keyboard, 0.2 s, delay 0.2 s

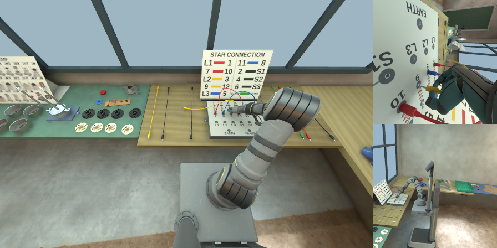R 281 592 487, 0 72 70, -100 0 0, 2, tips 14 28 90, 15 47 92, 5 38 52. Base. Head 0 57. Camera 665, 0 84 54, 100 0 0

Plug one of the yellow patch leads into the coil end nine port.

> a2 f2 w1 x2
